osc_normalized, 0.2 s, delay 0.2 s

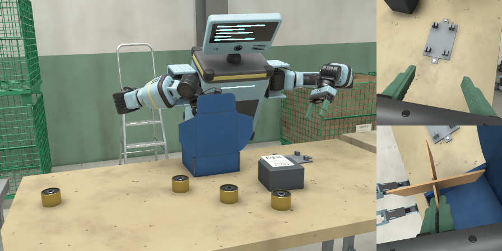R 447 -215 151, -8 55 -83, 95 -20 -23, 2. L 456 223 162, 28 -53 -80, -95 -5 -30, 78. Base. Camera 1756 -707 501, -93 27 -24, 28 96 -3

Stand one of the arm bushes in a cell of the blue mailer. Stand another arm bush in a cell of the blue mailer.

[0.032, -0.117, -0.019, 0.000, -0.144, 0.106, 0.99, -0.011, 0.038, -0.024, 0.002, 0.159, 0.150, -0.51, 0.000, 0.000, 0.000]
